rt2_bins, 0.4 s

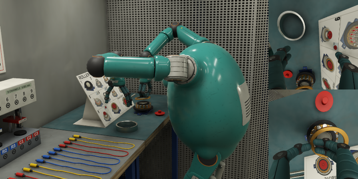R 378 -154 81, 0 0 -100, 6 100 0, 5, tips 0 -13 129, 12 8 131, -12 10 130. L 413 101 114, 0 0 -100, 100 0 0, 123, tips 0 71 146, 12 -69 147, -12 -70 146. Base. Camera -477 1485 577, 48 -84 -24, -87 -49 -3

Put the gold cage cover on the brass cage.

0 127 127 120 128 128 128 255 128 128 128 128 128 128 128 128 128 128 128 128 128 128 128 5 128 128 128 128 128 128 128 128 128 128 128 128
